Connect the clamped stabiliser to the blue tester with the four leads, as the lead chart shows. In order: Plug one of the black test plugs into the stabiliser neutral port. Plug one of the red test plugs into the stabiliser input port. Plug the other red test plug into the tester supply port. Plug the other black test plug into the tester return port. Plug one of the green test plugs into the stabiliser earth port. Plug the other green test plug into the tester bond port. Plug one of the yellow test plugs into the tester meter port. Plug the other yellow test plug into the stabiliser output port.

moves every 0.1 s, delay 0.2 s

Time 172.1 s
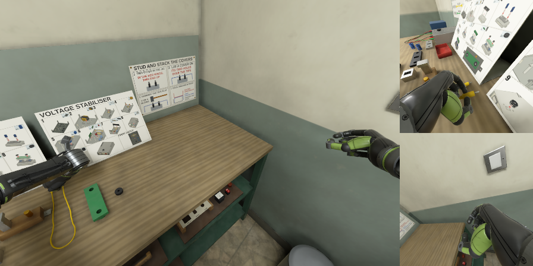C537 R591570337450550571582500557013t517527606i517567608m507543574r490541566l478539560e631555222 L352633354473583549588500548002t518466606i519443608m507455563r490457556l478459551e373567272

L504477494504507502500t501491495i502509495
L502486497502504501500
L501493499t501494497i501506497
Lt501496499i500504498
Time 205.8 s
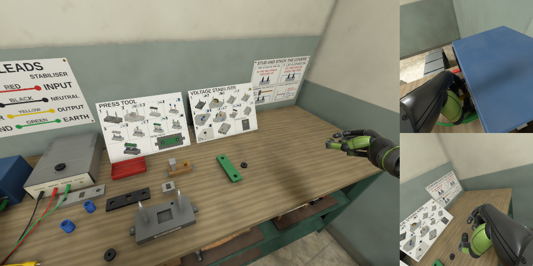C537 R591570338451550571582500557013t517527606i517567608m507543574r490541566l478539560e631555223 L302641326494590543594490534000t517465606i518443609m507455562r490457556l478459551e380600256

Lt500503500i500498500
Lt500505500i500495500
Lt500510501i499489499m500501503r500502502l500501502
Lt500506501i499491499m500501506r500501503l500501503
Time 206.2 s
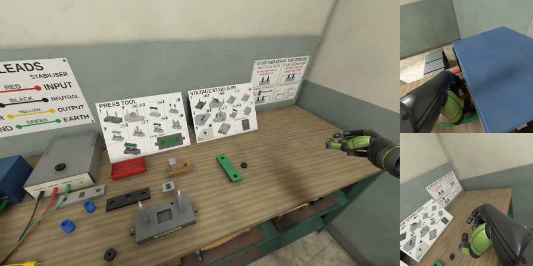C537 R591570338451550571582500557013t517527606i517567608m507543574r490541566l478539560e631555223 L302641326494590543594490534004t517467607i518442609m507455562r490457556l478459551e380600256

Lt500502500i499493499r500502507l501502506
Li499495500m500500506r500500505l501500504
Lt500500499i499495500m500500506r500501502l500500502
Lt500500499r500500502l500500502
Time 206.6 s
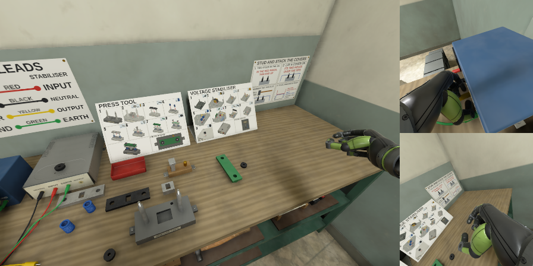C537 R591570338450550571582500557013t517527606i517567608m507543574r490541566l478539560e631555223 L302641326494590543594490534013t517473607i518435607m507456568r490459561l478461555e379600256

L499500497
L500498495
L501494493i499496502m500500501r500500502l500500502
L501490491
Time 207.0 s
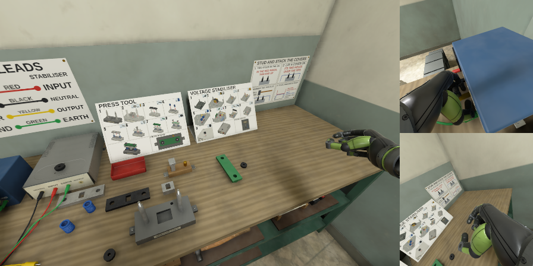C537 R591570338450550571582500557013t517527606i517567608m507543574r490541566l478539560e631555223 L302640326494590543594491534013t517473606i518434606m507456573r490459564l478460558e379600255

L504482487501501500500r500501501
L509475483502503500500i500502500r500501501
L515472479504508500500
L519471477506515501500i500503499
